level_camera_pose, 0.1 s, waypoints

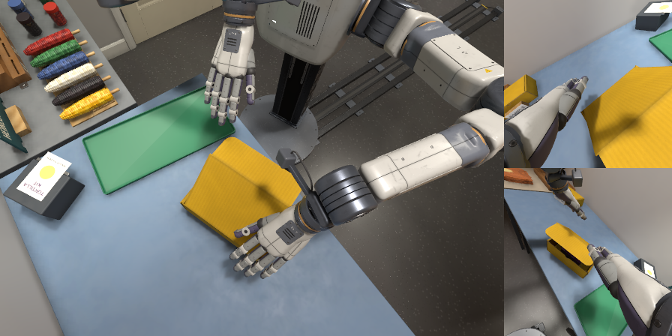R 14 495 384, 22 98 -2, -38 6 -92, 30, tips 56 104 75, 27 143 97, 4 154 102, -18 145 98, -40 123 85. L 66 574 86, -2 97 22, 72 -14 68, 29, tips 55 -104 74, 27 -143 97, 4 -153 102, -17 -145 98, -40 -123 85. Base. Camera 1537, 5 93 36, 100 -5 0
R503624346522598498462506408030t500500500i500500500m500500500r500500500l500500500 L517643272498597522572486568029t500500500i500500500m500500500r500500500l500500500 B500500500

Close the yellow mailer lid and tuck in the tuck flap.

R510622343513599506473509404031t499499500l500499501 L511655280503597523577483562030t502500500m500501501r499501501l500501500
